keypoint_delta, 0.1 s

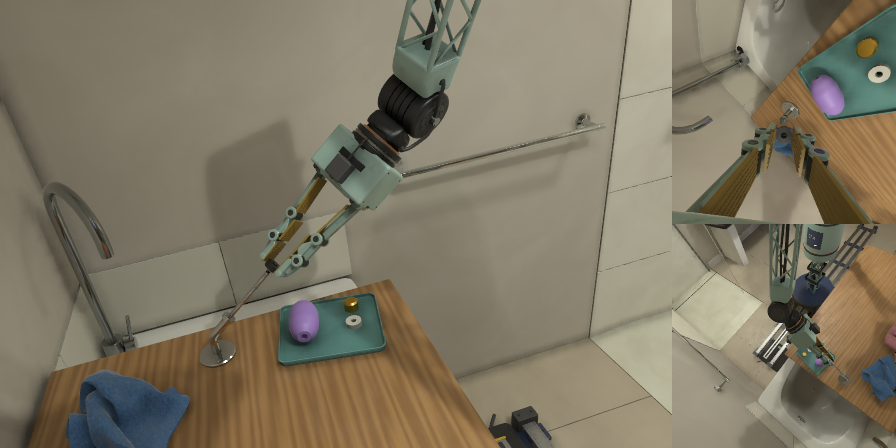R -161 471 761, -74 64 -20, 60 49 -63, 28. Base. Camera 638, -7 48 87, 99 14 0

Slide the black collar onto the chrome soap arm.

R488511496516513484483485519 B500500500
